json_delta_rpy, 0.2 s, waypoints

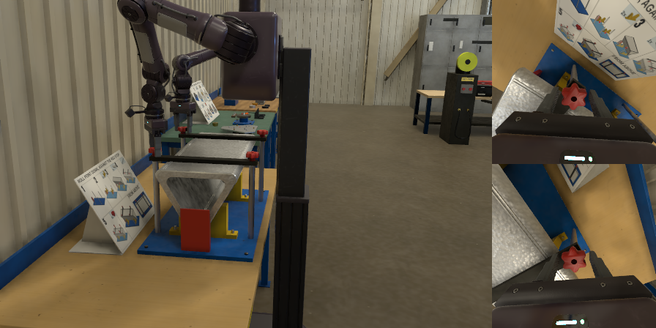R 383 -385 315, 0 0 -100, 91 -43 0, 59. L 384 15 311, 0 1 -100, 53 -84 0, 59. Base. Camera -123 1587 715, 11 -96 -27, -99 -12 2

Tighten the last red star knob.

{"right": {"position": {"x": -0.1, "y": 0.0, "z": -0.1}}, "left": {"position": {"x": 0.0, "y": 0.1, "z": 0.2}, "rotation": {"roll": 0.1, "pitch": 0.0, "yaw": 16.5}}, "base": {"forward": 0.1, "left": 0.1, "turn_left": 0.0}}
